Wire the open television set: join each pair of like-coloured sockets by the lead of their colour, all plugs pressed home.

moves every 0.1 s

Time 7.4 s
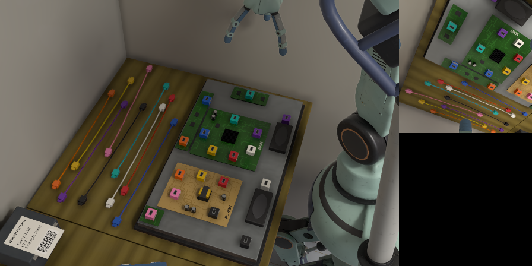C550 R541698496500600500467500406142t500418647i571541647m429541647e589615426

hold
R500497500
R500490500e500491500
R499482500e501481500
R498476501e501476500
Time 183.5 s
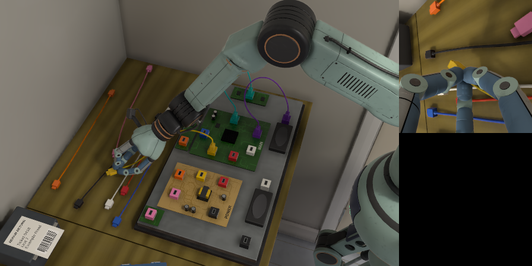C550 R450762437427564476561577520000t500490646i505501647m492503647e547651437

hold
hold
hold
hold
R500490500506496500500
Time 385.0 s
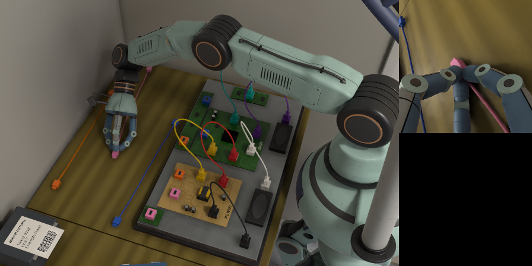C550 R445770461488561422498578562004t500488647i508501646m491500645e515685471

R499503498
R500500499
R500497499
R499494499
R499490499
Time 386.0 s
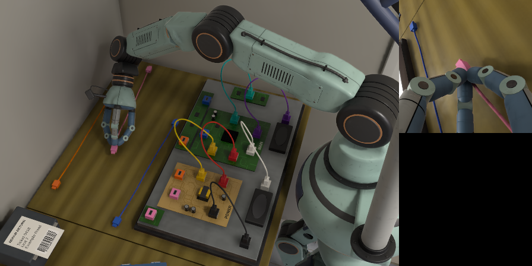C550 R445763461488562422498578562001t500494648i508506647m491505647e515678471

Rt500503498i497498498m502499499
Rt500508495i490493494m509495495
Rt500512492i485490490m515491491
Rt500514492i483489489m516490490
hold
hold
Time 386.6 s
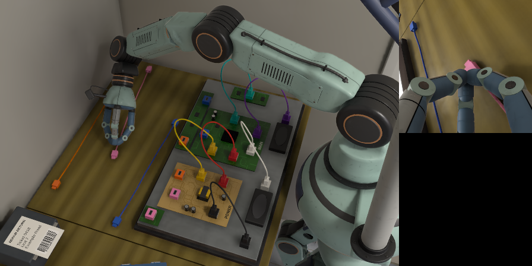C550 R445763461488562422498578562000t500496646i506505646m493504646e515678471

R500490502499502496500t500511494i487491491m512492492
R500484503498504493500t500498497i498498496m502499497
R500501499499504494500t500485500i511505500m490506501
R500522494500502496500t500481500i515508501m486509501
R499520495500501498500m487508502
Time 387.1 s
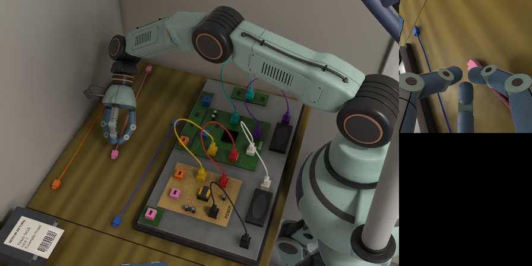C550 R445762461490561422507579561008t500488646i510506645m490506645e515680470

R499507498
hold
Ri501500500m499500500
R500501500t500505500i495497500m504497500
R500504501
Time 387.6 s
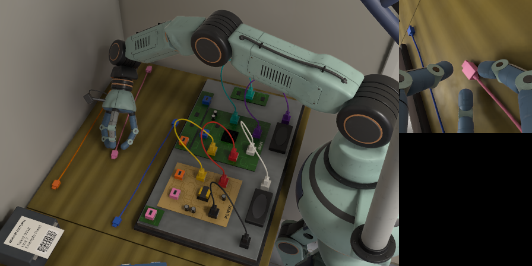C550 R445766460490562422508579561031t500477646i520512647m480512647e514681470

R500507501i495497500m504497500
R500508500t500505500i495497500m505497500
R500508500500501500500t500505500i495497500m505497500
R500507500i495497500m505497500
R500506500t500505500i495498500m505498500
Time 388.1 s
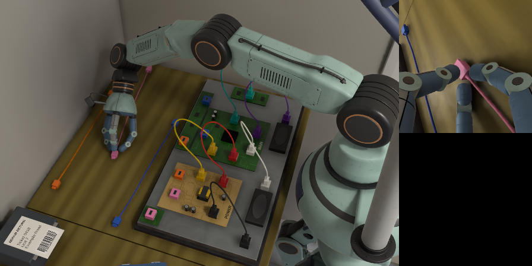C550 R445769460489561422508579561013t500485646i512505647m487505646e514684471

R500506499t500505500i495499500m505500500
R500505499t500505500i495500500m505501500
R500504499t500505500i495501501m505501501
R499504499t500502499i497502499m503503500
Rt500507497i491499496m508500497
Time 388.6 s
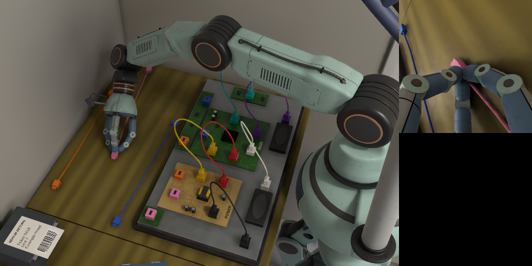C550 R445770460489561422508579561003t500489647i508501647m491501646e514685471

R500505498t500508496i491499495m509499496
R500504499i491499496
R500503499
R500500499
R500497498
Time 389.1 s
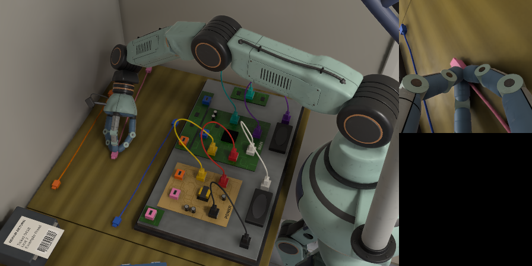C550 R445770460489561422508579561002t500490647i508501646m491501646e514685471

R500494499
R499490500
R500485500m508498496
R500483500
R500489500
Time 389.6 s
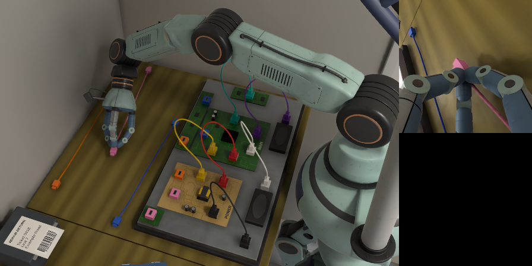C550 R444764460489562422508579561000t500492646i507503646m492502646e515679470

hold
hold
hold
B495500500
B483500500
